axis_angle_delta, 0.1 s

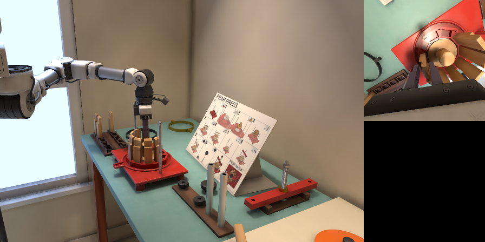R 697 29 898, 1 0 -100, -34 -94 0, 26. Base. Camera 228 -1065 1349, 48 82 -32, 87 -50 2

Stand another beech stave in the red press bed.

position: 0.0 0.0 2.4; rotation: -0.99 -0.15 -0.04 0.1; gripper: 3.0
base: 0.0 0.0 0.0
